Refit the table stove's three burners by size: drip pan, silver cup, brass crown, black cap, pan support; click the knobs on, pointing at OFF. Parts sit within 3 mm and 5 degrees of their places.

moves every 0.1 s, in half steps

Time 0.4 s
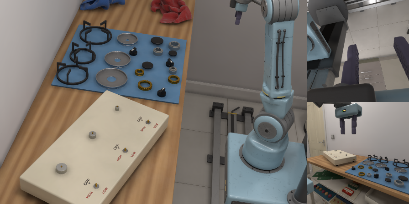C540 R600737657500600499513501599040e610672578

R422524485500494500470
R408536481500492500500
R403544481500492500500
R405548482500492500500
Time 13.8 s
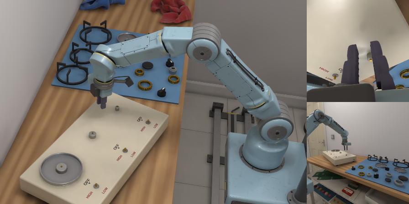C540 R480782576499600500448499585017e554699560

R514498604500522500500
R516498605500522500500
R516500608500522500500e497508541
R516500605500522500500
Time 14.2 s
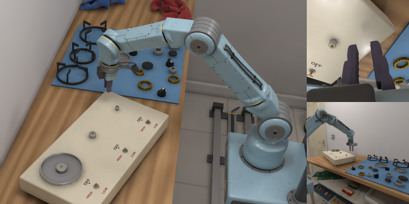C540 R484782599499600500462499593017e555699569

R515500602500520500500
R517500603500518500500
R516502605500516500500
R512500589500512500500
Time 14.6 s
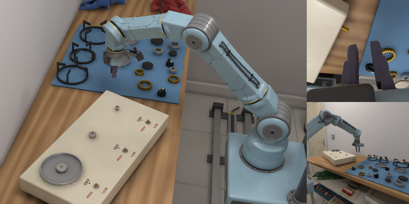C540 R487782622499600500475500597017e554703580

R509500563500508500500
R506500539
R503502518
hold
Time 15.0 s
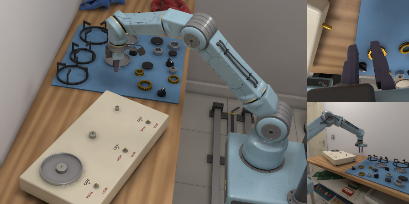C540 R488782629499600500477500597017e554705586

hold
hold
B500497500
B500486500
B500472500
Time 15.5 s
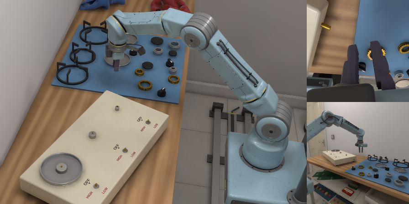C540 R489782630499600500477499597017e554705588

B500459500
B500449501
B500443501
B500444501
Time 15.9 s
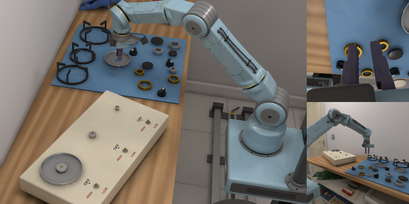C540 R491782651499600500477500597017e556705608

B500446500
B500453500
B500464500
B500479501
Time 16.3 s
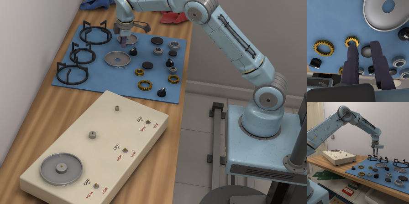C540 R494782672499600500477500597017e559705629

B500492500
hold
hold
hold
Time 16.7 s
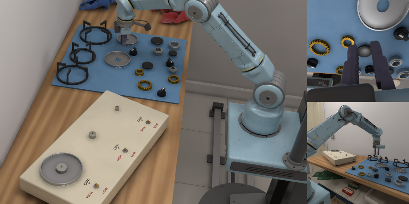C540 R494782673499600500477500597017e559705631

hold
R500502500
R500514500
R500530500
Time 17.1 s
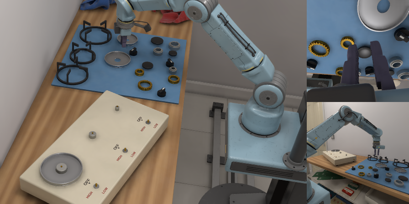C540 R494784673499600500477500597017e559705631

R500550500
R500568500
R500578500
R500574500
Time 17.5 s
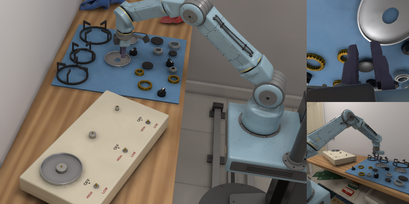C540 R494798673499600500477500597017e556710632

R502558501
R500542500
R501522498
hold
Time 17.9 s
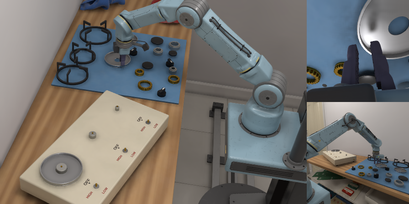C540 R494806673499600500477500597017e553714634

R500498500
hold
R497502501
R490508496
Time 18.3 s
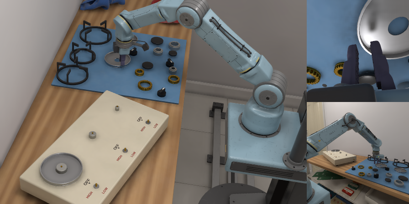C540 R494806673499600500477500597017e553714634

R484516492
R487522491
R494522498500500500491
R498514506
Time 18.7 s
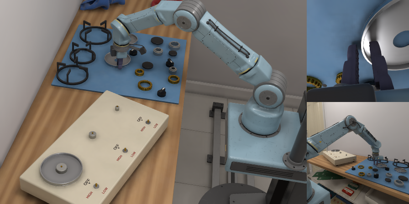C540 R491810672499600500477500597012e551717634

R499506509
hold
hold
R500498500500500500494
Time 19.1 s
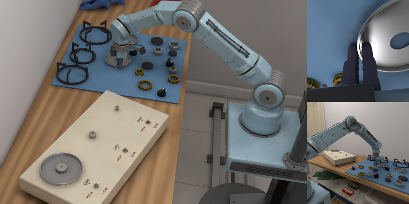C540 R491811673499600500477500597004e551718635

hold
R500496500
R499482497
R497464486
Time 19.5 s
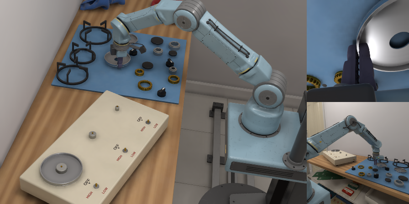C540 R491808673499600500477500597002e551717634

R493454455
R490454423
R486456403
R485460398
